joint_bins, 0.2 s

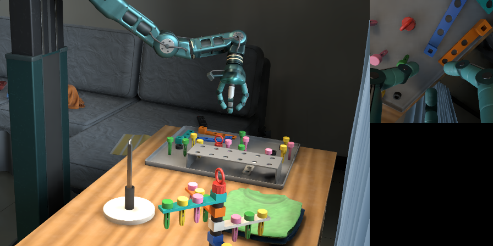R joints -29 47 54 -40 -111 -82, 562 188 144, 0 1 -100, -16 99 1, 41, tips 0 -29 153, 25 15 152, -25 14 152. Torso joints 674. Base. Camera 965 -1640 702, -28 90 -32, 95 31 5

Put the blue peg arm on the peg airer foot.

128 127 126 129 130 130 72 128 128 128 128 128 128 128 128 128 114 128 128 128
